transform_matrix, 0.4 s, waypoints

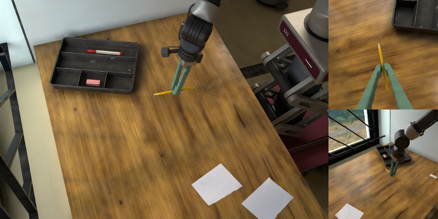R 642 48 78, 20 2 -98, -6 -100 -3, 5. Camera 990 796 1150, -22 -52 -83, -94 33 4
matrix: 0.978 -0.059 0.199 0.642 -0.063 -0.998 0.017 0.048 0.197 -0.030 -0.980 0.078; gripper: 0.005

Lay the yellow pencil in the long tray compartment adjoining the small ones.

matrix: 0.919 -0.241 0.312 0.741 -0.269 -0.962 0.049 -0.068 0.288 -0.129 -0.949 0.102; gripper: 0.002
